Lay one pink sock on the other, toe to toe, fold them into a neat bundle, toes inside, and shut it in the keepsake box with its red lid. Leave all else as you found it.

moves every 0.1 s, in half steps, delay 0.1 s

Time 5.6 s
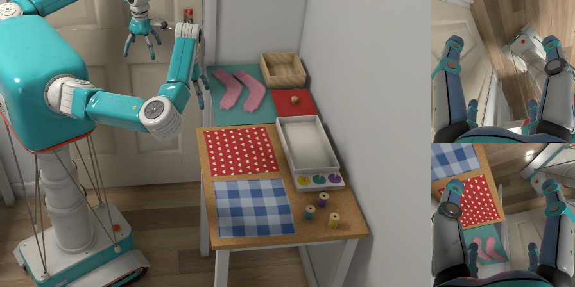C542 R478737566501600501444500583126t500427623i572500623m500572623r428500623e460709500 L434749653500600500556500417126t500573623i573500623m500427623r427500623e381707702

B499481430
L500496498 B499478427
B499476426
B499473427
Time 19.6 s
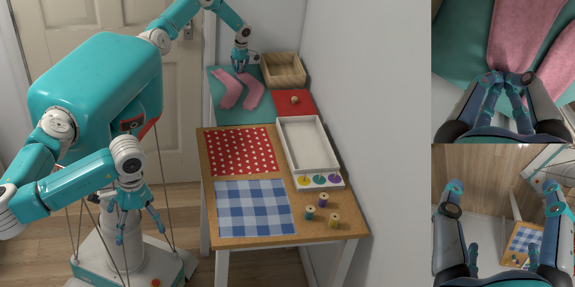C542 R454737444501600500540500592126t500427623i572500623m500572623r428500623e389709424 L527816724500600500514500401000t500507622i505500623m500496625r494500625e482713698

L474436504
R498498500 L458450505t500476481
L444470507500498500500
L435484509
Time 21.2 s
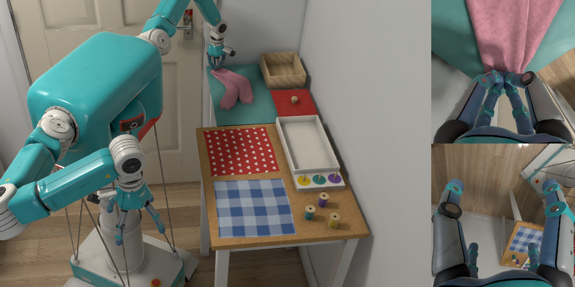C542 R454737444501600500540500592126t500427623i572500623m500572623r428500623e389709424 L501815727500600500516500401000t500507622i505500623m500496625r494500625e471702699

Li465500466m500537464r540500463
Lt500484488i474500478m500527476r530500475
Lt500500497i496500494m500504493r506500492
Lt500512501i513500500m500486499r487500498
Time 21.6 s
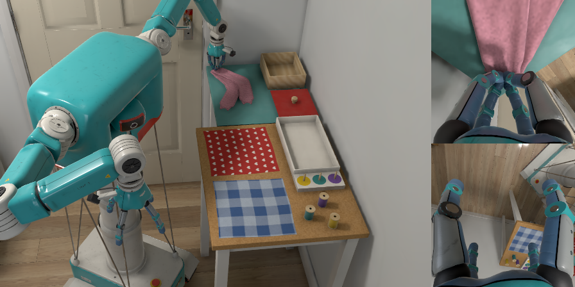C542 R454737444501600500540500592126t500427623i572500623m500572623r428500623e389709424 L501815727500600500516500401000t500508622i505500623m500495624r494500625e471702699

Lt500513502i516500501m500485499r485500498
Lt500514502i515500501r484500499
Lt500505500i508500501r492500500
Lt500501500r497500501
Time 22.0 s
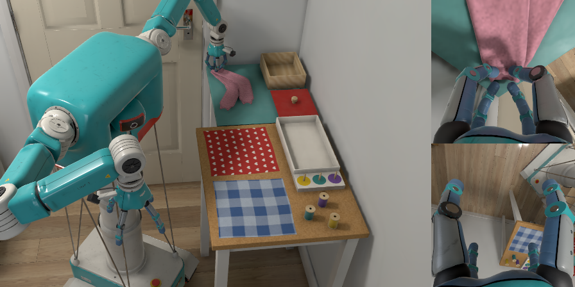C542 R454737444501600500540500592126t500427623i572500623m500572623r428500623e389709424 L501815727500600500516500401027t500522623i520500623m500481623r479500622e471702699

Lr500500501
Lt500498499i497500499m500505498r502500499
Lt500494498i491500497m500511496r508500497
hold
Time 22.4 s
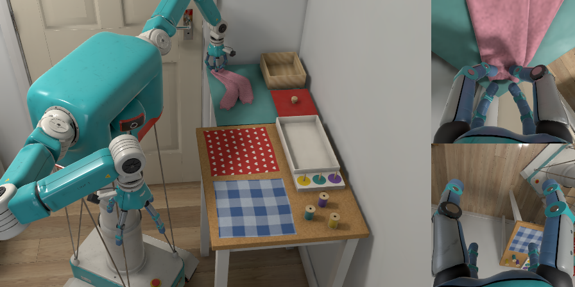C542 R454737444501600500540500592126t500427623i572500623m500572623r428500623e389709424 L501815727500600500516500401022t500519622i518500622m500484622r481500622e471702699

Li495500498m500506498r505500498
Lt500499500i499500500m500501500r501500500
Lt500501501i502500501m500498502r498500501
L500484500t500502501i503500502m500497502r497500502
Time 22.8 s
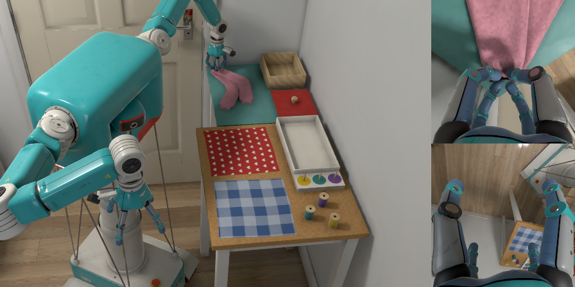C542 R454737444501600500540500592126t500427623i572500623m500572623r428500623e389709424 L501815727500600500516500401013t500516622i513500621m500489620r485500621e471702699

L500462500m500497502
L500446496t500504501i506500502m500492502r495500502
L503442490
L516452471r497500501
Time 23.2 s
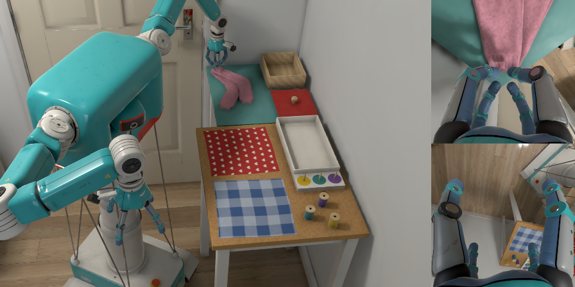C542 R454737444501600500540500592126t500427623i572500623m500572623r428500623e389709424 L502805726500600500516500401023t500519623i518500623m500483623r481500623e465695698

L532470447500502500500
L542484428500504500500
L548492420i501500500
L549496416498502500500
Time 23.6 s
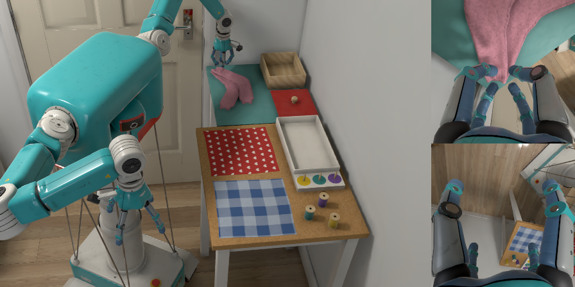C542 R454737444501600500540500592126t500427623i572500623m500572623r428500623e389709424 L510801712500600500514500401027t500520623i520500623m500480623r480500623e466692696

L549498414498502500500
L547498416500502500500
L549498416500502500500
L549496416500502500500
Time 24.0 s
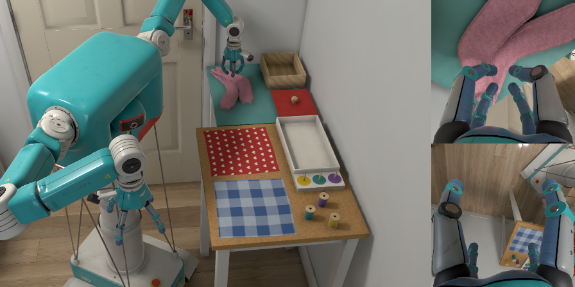C542 R454737444501600500540500592126t500427623i572500623m500572623r428500623e389709424 L521801693500600500512500401027t500520623i520500623m500480623r480500623e470695696

L549496416500502500500
L548498418500502498500
L544498424498502498500
L535496439498502500500
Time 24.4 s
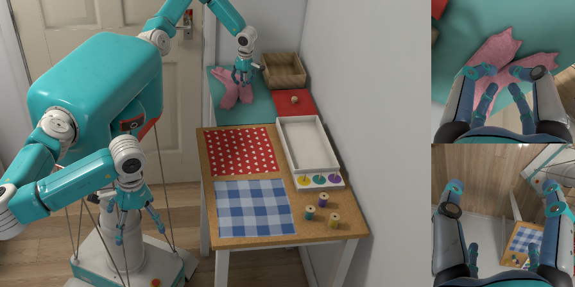C542 R454737444501600500540500592126t500427623i572500623m500572623r428500623e389709424 L530800677500600500511500401027t500520623i520500623m500480623r480500623e475701697

L523496458
L512498477
L503498492
hold
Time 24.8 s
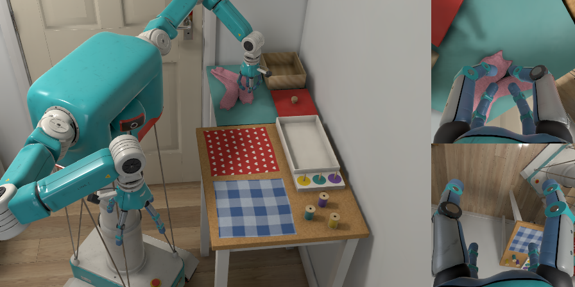C542 R454737444501600500540500592126t500427623i572500623m500572623r428500623e389709424 L535800669500600500510500401027t500520623i520500623m500480623r480500623e480706696

hold
L498518502
L498538506
L497554508
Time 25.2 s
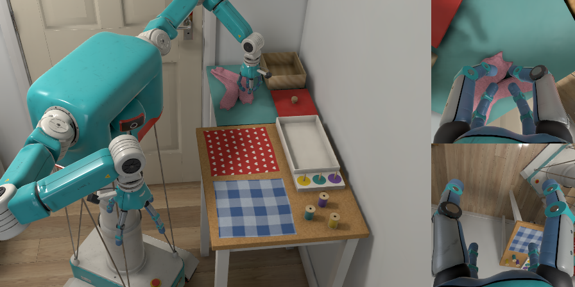C542 R454737444501600500540500592126t500427623i572500623m500572623r428500623e389709424 L535803670500600500510500401027t500520623i520500623m500480623r480500623e481707696

L496558506e520528496
L498550504
L500536502
L496528502
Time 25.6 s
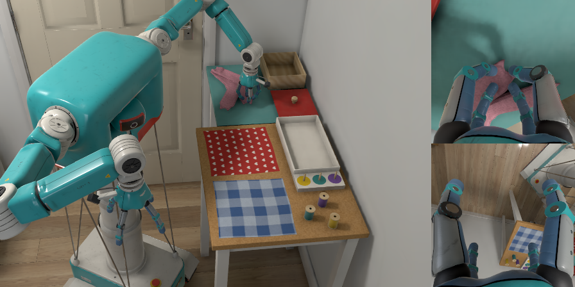C542 R454737444501600500540500592126t500427623i572500623m500572623r428500623e389709424 L535815671500600500510500401027t500520623i520500623m500480623r480500623e485714696

L496522500
L498512500
L498508500500502500500
Lm500499501
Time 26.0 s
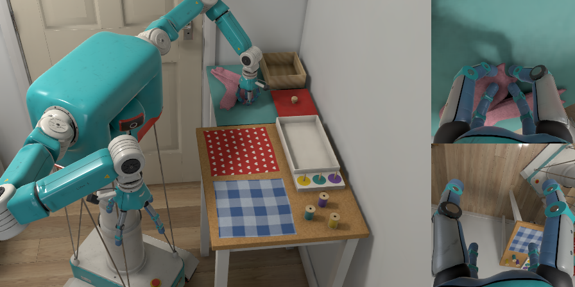C542 R454737444501600500540500592126t500427623i572500623m500572623r428500623e389709424 L535817671500600500510500401026t500520623i520500623m500481622r481500623e486716695

Li501500501m500498501r498500501
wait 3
Lt500495500i496500501m500503501r503500501
hold
Lm500503500r504500500
Lt500495500i495500500m500504500r504500500
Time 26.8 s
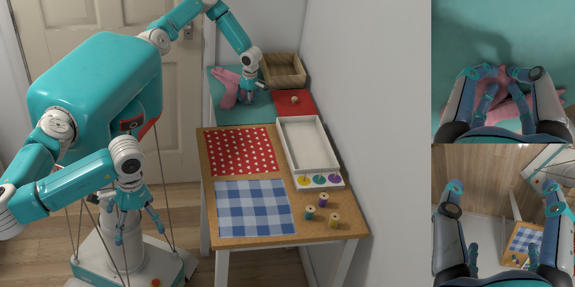C542 R454737444501600500540500592126t500427623i572500623m500572623r428500623e389709424 L535817671501600500510500400021t500517623i517500623m500483623r483500623e486716695

Lt500495500i495500500m500504500r499500500
hold
Lt500495500i496500501m500503501
Lt500495500i496500501m500503501
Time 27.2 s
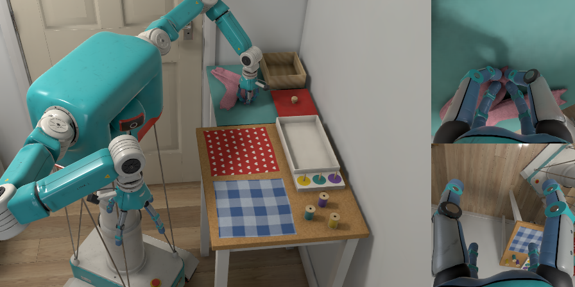C542 R454737444501600500540500592126t500427623i572500623m500572623r428500623e389709424 L535817671501600500509500400011t500511623i511500622m500487622r485500622e486716695

Lt500495500i496500501m500503501
Lt500495500i496500501m500504501
Lt500495500i500500501m500504500
L496510498t500494500i501500500m500499500r499500501
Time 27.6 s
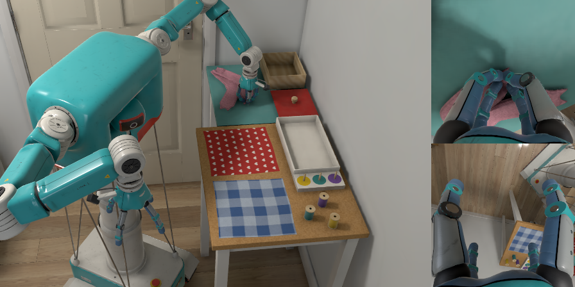C542 R454737444501600500540500592126t500427623i572500623m500572623r428500623e389709424 L535817671501600500510500400003t500507624i508500624m500490623r484500623e486715696

Lt500493499
Lt500494496i492500496m500508496r505500498
Lt500485489i477500486m500523487r520500489
Lt500477480i466500472m500535473r532500477
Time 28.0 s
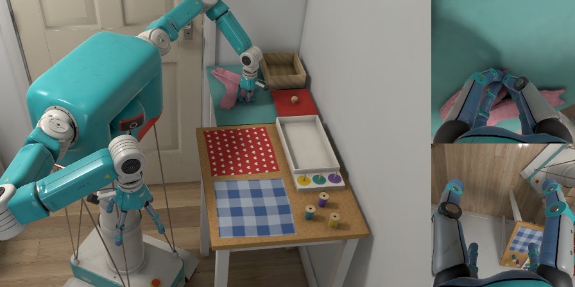C542 R454737444501600500540500592126t500427623i572500623m500572623r428500623e389709424 L535817671501600500509500400001t500503624i508500623m500488623r484500623e486716695

Lt500473477i463500466m500537468r531500475
Lm500536469r528500477
L494498502500502502500i464500467r525500479
L491476509500510502500
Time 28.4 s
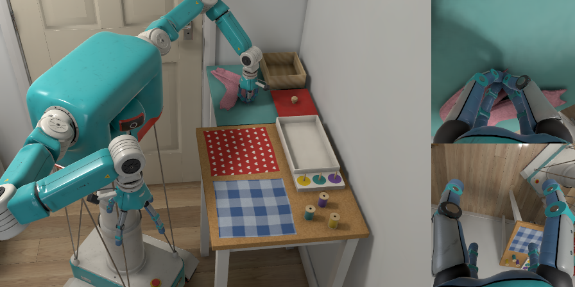C542 R454737444501600500540500592126t500427623i572500623m500572623r428500623e389709424 L535817671501600500509500400000t500503623i506500623m500491622r493500618e486715696

L487450517500518500500r524500480
L486430519500522500500
L479428516500524502500
L468434507498528502500
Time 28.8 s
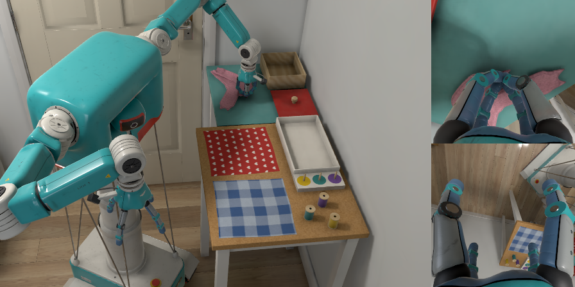C542 R454737444501600500540500592126t500427623i572500623m500572623r428500623e389709424 L532806674500600500496500400000t500503623i506500623m500491622r493500618e479705697

L455446492498530500500
L442468475500530500500
L439494467500526500500
L447514464500522500500
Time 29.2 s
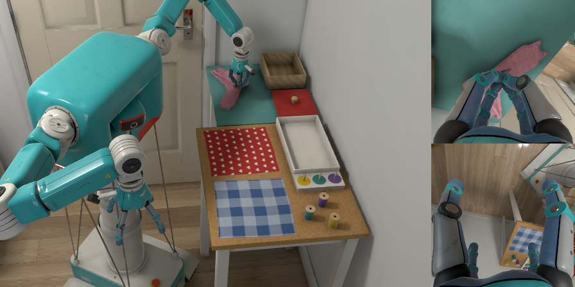C542 R454737444501600500540500592126t500427623i572500623m500572623r428500623e389709424 L523798672500600500476500403000t500503623i506500623m500491622r493500618e473697697

L459528465500514500500
L469538468498506502500
L480542474
L488546479
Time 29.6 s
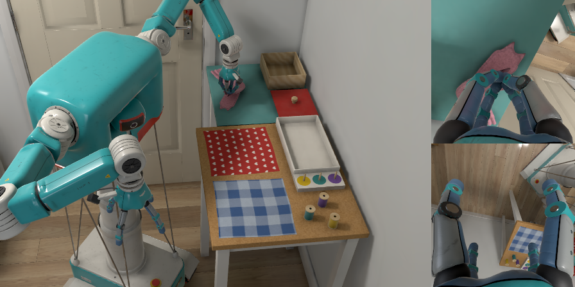C542 R454737444501600500540500592126t500427623i572500623m500572623r428500623e389709424 L514803665500600500465500406000t500503623i506500623m500491622r494500618e473698697

L492546481
L493540483
L493528489
L498512494
